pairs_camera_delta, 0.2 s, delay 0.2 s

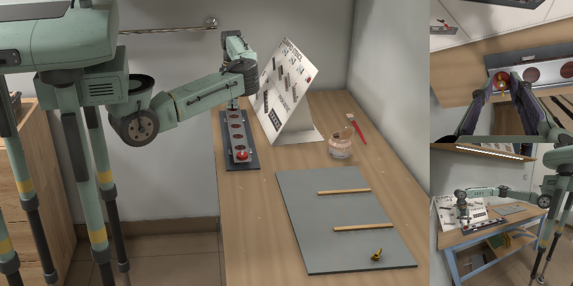R 69 -161 1806, 4 87 49, -10 49 -87, 34. Base. Camera 809, -4 -87 -49

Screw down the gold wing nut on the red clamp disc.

position x=+0 y=-1 z=+0 grip=-27
